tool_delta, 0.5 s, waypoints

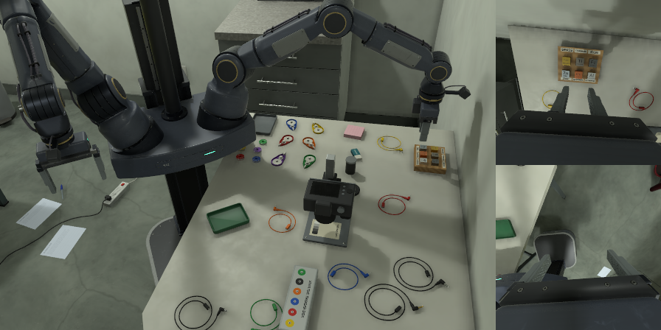R -475 673 796, 0 100 0, -94 0 -34, 110. L 472 815 1087, 0 100 0, -28 0 -96, 36. Base. Camera 923, -5 64 77, 100 8 0

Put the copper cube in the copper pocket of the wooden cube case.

R500500500500500500500 L466503473499500500570 B500500500
